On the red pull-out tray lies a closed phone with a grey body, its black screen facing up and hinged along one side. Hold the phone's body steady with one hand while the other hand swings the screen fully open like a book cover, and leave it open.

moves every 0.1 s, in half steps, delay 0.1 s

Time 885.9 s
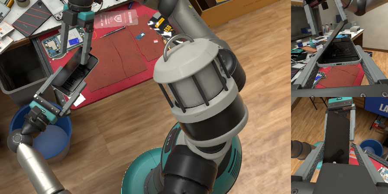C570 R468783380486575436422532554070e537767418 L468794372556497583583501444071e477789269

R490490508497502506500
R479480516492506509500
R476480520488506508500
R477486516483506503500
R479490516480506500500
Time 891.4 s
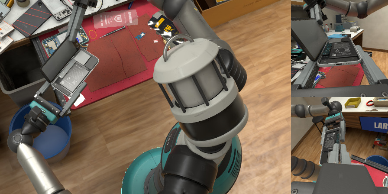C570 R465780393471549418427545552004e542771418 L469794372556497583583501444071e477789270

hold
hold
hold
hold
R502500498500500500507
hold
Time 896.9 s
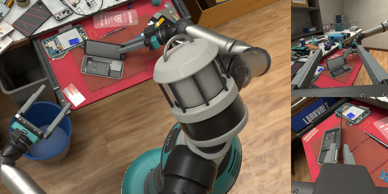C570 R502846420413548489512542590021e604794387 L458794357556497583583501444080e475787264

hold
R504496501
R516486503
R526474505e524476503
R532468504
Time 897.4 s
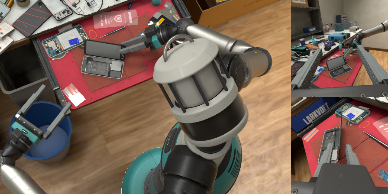C570 R503844420413548490512542590029e605794386 L458794357556497582583501444080e475786264

R534466504
R538462505
R540456505
R542450506
R538452505
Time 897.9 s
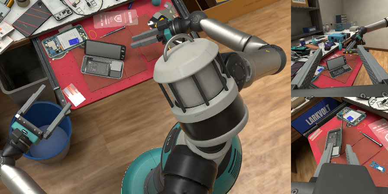C570 R513834421413548490512542590029e614786385 L458794357556497582583501444080e475786264

R522472502
R506492501
hold
hold
hold
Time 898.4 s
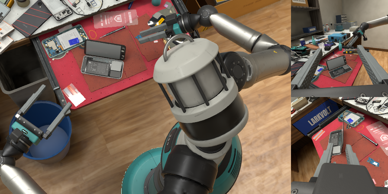C570 R518828422413548489512542590029e618782383 L458794357556497582583501444080e475786264

hold
hold
hold
hold
hold
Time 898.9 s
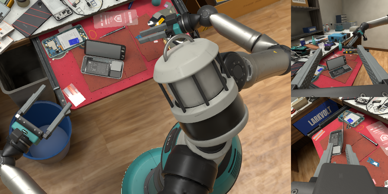C570 R518828422413548489512542590029e618782383 L458794357556497583583501444080e475786264

done
